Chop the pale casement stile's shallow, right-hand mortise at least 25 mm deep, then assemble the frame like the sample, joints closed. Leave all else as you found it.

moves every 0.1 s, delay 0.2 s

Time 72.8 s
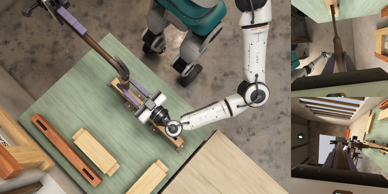C577 R453687340572497430502600498034e424692460 L478728313428506569431500428034e594707296

R506450499489499489500
R496518501502499502500 L500506500
R484597502519500520500
R477636506527501528500e498487508
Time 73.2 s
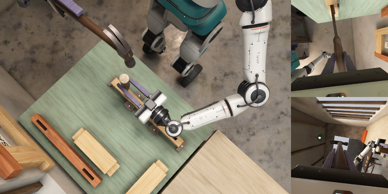C577 R457662339571476433518597484034e423693456 L479728313428506569431500428034e594707296

R486578506515501514500e499494504
R500500501501500499500e500499502
R502456498499500497500e497489501
R500436499498500497500
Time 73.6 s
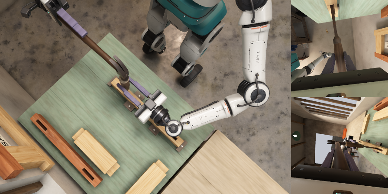C577 R451695341572504431497600502037e423690459 L478729313428506569431500428034e594707296

R500446500496500498500
R500479500
hold
R499496500496500496500
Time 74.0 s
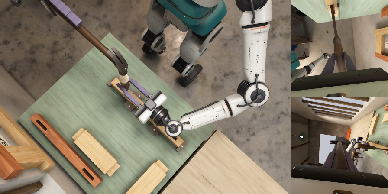C577 R451676341572501431499600501034e422686459 L478728313428506569431500428034e594707296

L501505501
hold
L500505500
hold
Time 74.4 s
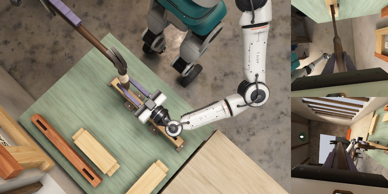C577 R451676341572501431500600500034e422685459 L478728313428506569431500428034e594707296

R500497499497500497500
R507478497491500490500
R519444494479500479500
R518448496480500479500
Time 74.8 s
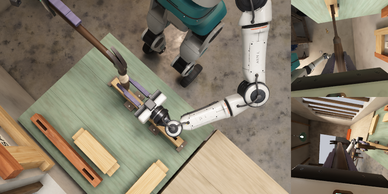C577 R451675340572499431501600499034e422685459 L478728313428506569431500428034e594707296

R505492499494499492500
R491560501511500512500
R480627505526500528500
R481615507523500523500
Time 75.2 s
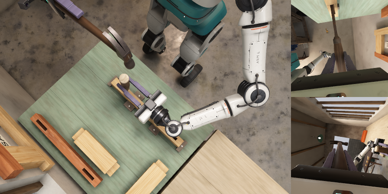C577 R456665339571478433516597485034e424693456 L478728313428506569431500428034e594707296

R495527503503500503500
R505484499499501497500
R509458497496500495500e496486502
R512429496489500488500e496489498
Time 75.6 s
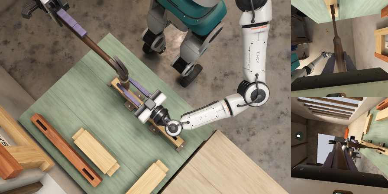C577 R451694341572500431499600500034e424693459 L478729313428506569431500428034e594707296

R514404495481500481500e500504492 L501504501
R510424497484500484500e501509489
R501482500495499495500e501504497
R490559502511500511500e500496507 L500505500
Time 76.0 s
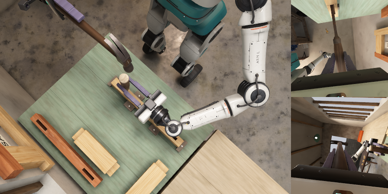C577 R457662339570474433519597482034e423691458 L478729313428506569431500428034e594707296

R479628505526501527500e499491510
R481615507523501523500e500497506
R495527503503500503500e501504501
R502478499500500498500e498492501
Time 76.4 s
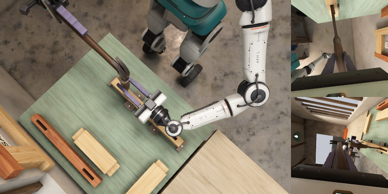C577 R451694341572505431495600502037e423690459 L478729313428506569431500428035e594707296

R501441498499500498500e495481500
R500435500497500497500e495482498
R500464501498500499500e498492499
Re500500499
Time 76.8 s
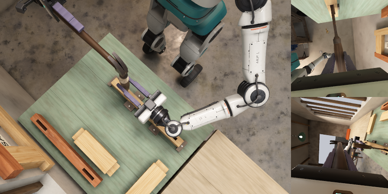C577 R451680340572499431500600500034e422688459 L478729313428506569431500428034e594707296

R499496499
R500495499496500496500
hold
L500504500
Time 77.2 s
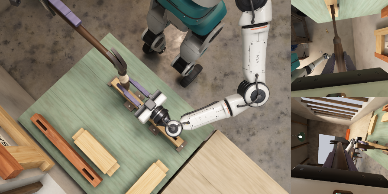C577 R451676340572501431499600501034e422685459 L478729313428506569431500428034e594707296

L500499500500500500500
R501497500497500497500 L500497500
L499495502499500499500
L497495504
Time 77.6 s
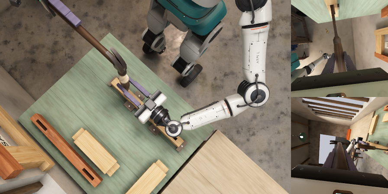C577 R451676340572501431500600501034e422685459 L478729313428506569431500428034e594707296

L496499505499500499500
R500498500 L497504503
L499504501
L500502501
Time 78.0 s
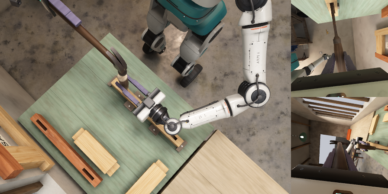C577 R451676340572500431500600500034e422685459 L477728315428509569431500428034e594706295

hold
hold
L500501501
L499502502
L499503502
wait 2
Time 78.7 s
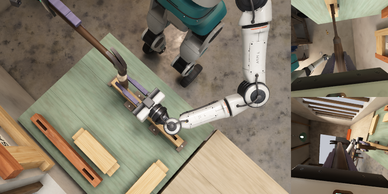C577 R451676340572500431500600500034e422685459 L477729315428509569431500428034e593706295

L500504501
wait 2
R506464503484500483500
R509439507473500472500
R503468507483500482500 L500504501
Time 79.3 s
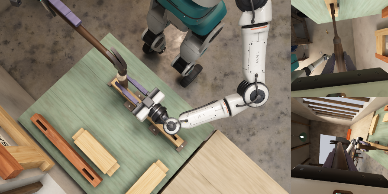C577 R451674340572497431502600498034e423688459 L477729315428508569431500428034e593706295

R496524503503499502500
R488594501520500521500
R482635503527501529500
R489578503514500514500
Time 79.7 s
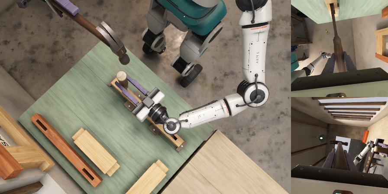C577 R452672342571481432514598487034e424691461 L477729315428508569431500428034e593706296

R501500500500500498500e499495502
R507465498497501495500e497488505
R509446498493500491500e498493502
R511414498484500484500e499500496
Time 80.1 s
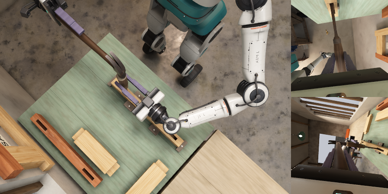C577 R448695343572498431501600498034e424692461 L476729315428508569431500428034e593706296

R511406498480500480500e501508491
R505451500489499489500e501506494 L501505500
R497518501503499503500e500500501
R487597500519500520500e499493506
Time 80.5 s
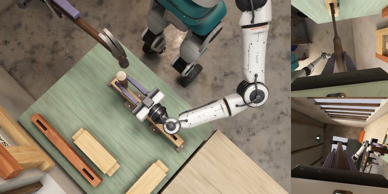C577 R454661342568468434523595478034e424692459 L477729315428508569431500428034e593707296

R481637503527501528500e499495503
R489579504515501514500e501502502 L500505500
R500498501500501498500e501502502
R503452497500500498500e496485501
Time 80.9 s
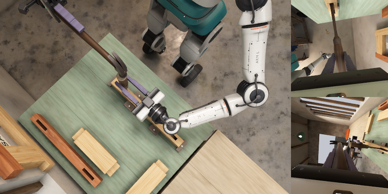C577 R449695343572504431497600502036e423689461 L477729315428508569431500428035e593707296

R501429497500500499500e493475499
R501442499e495482498
R500479500498500499500e498494498
R498495500e500501499 L500504500
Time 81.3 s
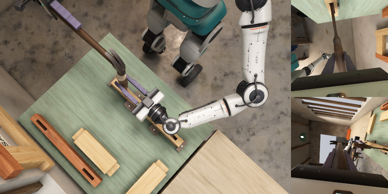C577 R449680342572499431501600499034e422686461 L476729315428507569431500428034e593707296

Re501504500
Re501505499 L501505500
Re501505500
Re501505500
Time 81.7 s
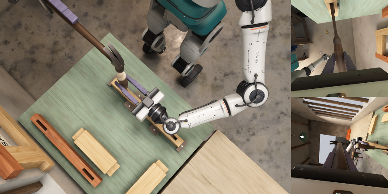C577 R448676343572500431500600500034e422683461 L476729315428508569431500428034e593707296

hold
R502492499495500495500 L501504500
R510465497484500483500
R514444498475500474500
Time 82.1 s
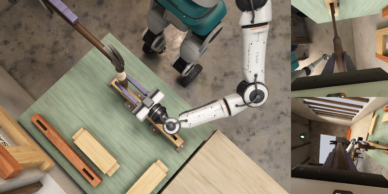C577 R449675343572498431501600499034e422684461 L476729315428507569431500428034e593707296

R507471500
R498524501502499501500
R489596501520500521500 L500505500
R483635504527500529500
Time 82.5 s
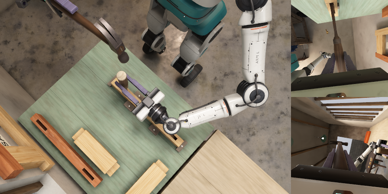C577 R452667342570474433519597482034e424692459 L477729315428507569431500428034e593707296

R489577504515500514500
R501501501500500498500
R507466498497501495500
R509446497493500492500
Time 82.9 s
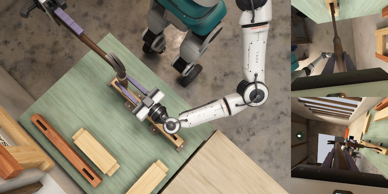C577 R448697343572499431501600499037e424693460 L476729316428508569431500428034e593707296

R510413497483500484500
R510407498480500479500
R504451500489499488500
R497518501503499503500
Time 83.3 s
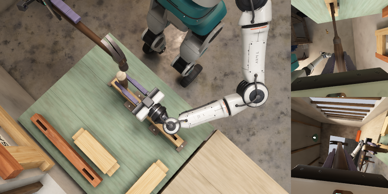C577 R452669342570475433518597482034e424693460 L476729315428507569431500428034e593707296

R487597501519500520500e497486509
R482637504527501528500e497487506
R489578504515501515500e500498503
R501496500501501500500e501501503
